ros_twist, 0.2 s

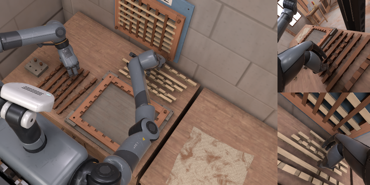R 727 2 926, -9 -1 -100, 100 2 -9, 50, tips 17 13 123, 27 80 125, 6 80 125, -13 40 66. L 461 303 942, 1 -1 -100, 30 96 -1, 18, tips 17 -30 123, 25 -64 125, 6 -64 125, -13 -40 66. Base. Camera -75 -387 2264, 43 24 -87, 59 -80 7

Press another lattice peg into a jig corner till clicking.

right_twist: {linear: {x: -0.002, y: 0.000, z: -0.001}, angular: {x: 0.00, y: 0.00, z: 0.02}}
right_gripper: {position: 0.050}
right_thumb: {thumb_x: 0.000, thumb_y: 0.000, thumb_z: 0.000}
right_index: {index_x: 0.000, index_y: 0.000, index_z: 0.000}
right_middle: {middle_x: 0.000, middle_y: 0.000, middle_z: 0.000}
right_ring: {ring_x: 0.000, ring_y: 0.000, ring_z: 0.000}
left_twist: {linear: {x: -0.059, y: 0.237, z: -0.002}, angular: {x: 0.00, y: 0.02, z: -0.29}}
left_gripper: {position: 0.018}
left_thumb: {thumb_x: 0.000, thumb_y: 0.000, thumb_z: 0.000}
left_index: {index_x: 0.000, index_y: 0.000, index_z: 0.000}
left_middle: {middle_x: 0.000, middle_y: 0.000, middle_z: 0.000}
left_ring: {ring_x: 0.000, ring_y: 0.000, ring_z: 0.000}
cmd_vel: {linear: {x: 0.000, y: 0.000}, angular: {z: 0.00}}
